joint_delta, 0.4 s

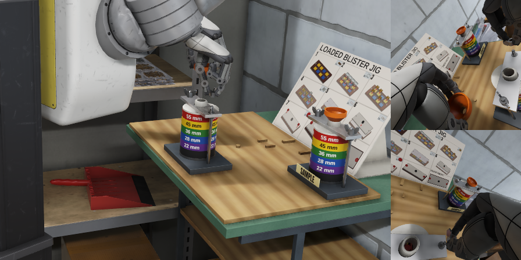R joints 113 22 -107 102 -91 86 -28, 493 -1 226, 0 0 -100, 60 -80 0, 2, tips 16 37 133, 17 61 135, 7 49 67, -11 46 60. L joints 47 49 -35 116 74 -75 -1, 618 150 239, 0 0 -100, -46 89 0, 46, tips 14 -21 134, 25 -82 136, 6 -83 136, -11 -75 131. Torso joints 820. Base. Camera -668 -1013 685, 69 63 -34, 69 -72 6

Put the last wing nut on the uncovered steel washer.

R497493497494502503509498t504538481i508463478m500500500r500500500 L500500500500500500500485t504459486i498527493m500516496 B500500500
